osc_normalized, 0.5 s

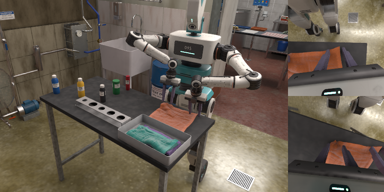R 313 -42 52, 14 1 -99, -5 100 0, 50. L 306 159 18, -26 -1 -97, -5 100 0, 50. Base. Camera 1604 547 791, -77 -46 -45, -53 85 3

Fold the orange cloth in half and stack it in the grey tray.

[0.000, 0.000, 0.000, 0.000, 0.000, 0.000, 0.23, 0.002, -0.039, -0.017, 0.000, 0.000, 0.000, 0.80, 0.000, 0.000, 0.000]
